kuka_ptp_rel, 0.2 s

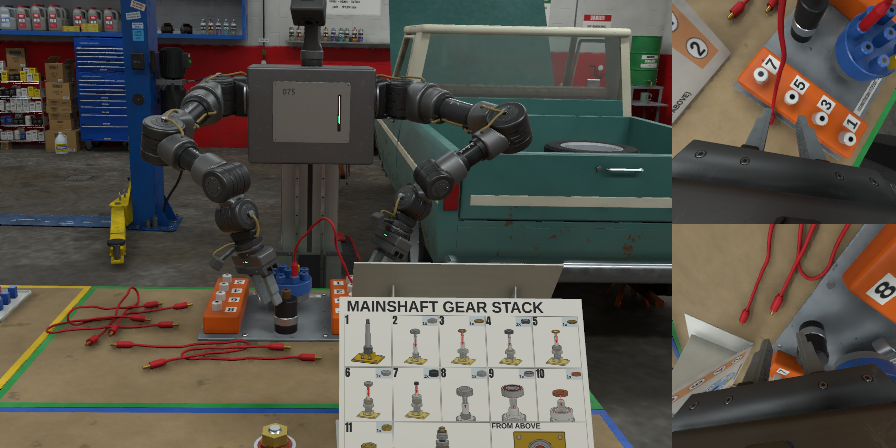R joints 79 19 -100 72 -58 7 12, 589 -93 116, -1 35 -94, -75 -62 -23, 34. L joints 85 41 -123 118 -27 -18 -95, 450 152 121, 18 -48 -86, -92 -38 1, 34. Torso joints 921. Base. Camera 2073 -22 697, -96 5 -26, 4 100 2

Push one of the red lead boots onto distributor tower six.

R: PTP_REL {A1 -3.28, A2 -2.13, A3 2.67, A4 -7.76, A5 -0.42, A6 1.26, A7 9.29}
L: PTP_REL {A1 0.25, A2 -3.90, A3 -0.39, A4 -3.42, A5 -4.27, A6 0.17, A7 3.82}
